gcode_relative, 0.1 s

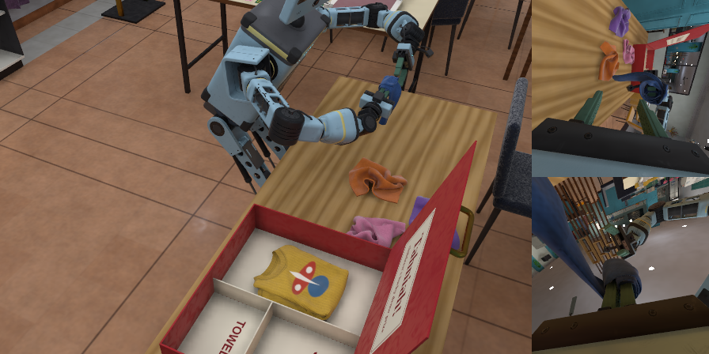R 515 -55 1078, 12 97 19, -99 10 11, 4. L 527 72 1050, 5 -88 -46, -20 -46 86, 61. Base. Camera 785 -1650 2056, -32 67 -67, 90 43 0

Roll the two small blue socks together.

T1 G91 G1 X0.2 Y-0.3 Z3.5 A0.6 B-0.1 C0.7 S0.0
T2 G91 G1 X0.9 Y-0.5 Z-3.5 A-2.0 B-3.4 C-1.5 S61.2
